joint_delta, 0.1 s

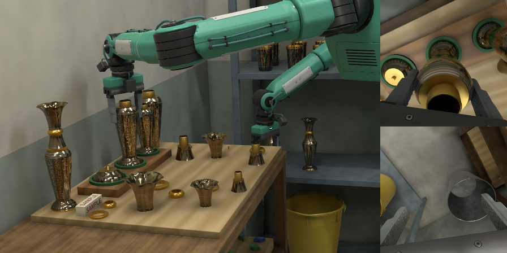R joints 64 27 -105 82 -112 62 -116, 561 -126 746, 0 0 -100, 0 100 0, 110. L joints 75 61 -79 84 83 -87 -168, 630 466 1012, 0 0 -100, -19 -98 0, 75. Torso joints 738. Base. Camera -692 1599 1394, 67 -71 -24, -74 -67 -6

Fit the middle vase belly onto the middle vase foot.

L499501500502497503501511 B500500500
